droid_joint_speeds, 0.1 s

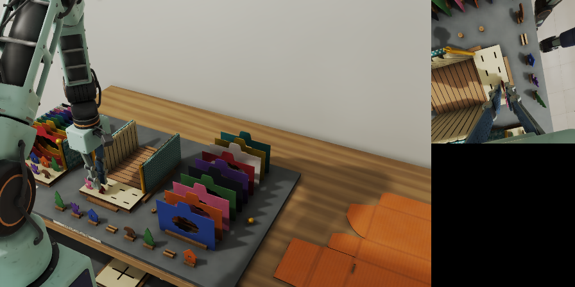R joints -14 45 16 110 -25 28 138, 440 203 875, 0 0 -100, -100 1 0, 13. Torso joints 446. Base. Camera -228 -503 1620, 73 38 -56, 46 -89 0

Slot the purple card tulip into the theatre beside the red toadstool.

[0.01, -0.29, 0.06, 0.17, 0.19, 0.13, -0.10, 0.86, -0.002, 0.000, 0.000, 0.00]
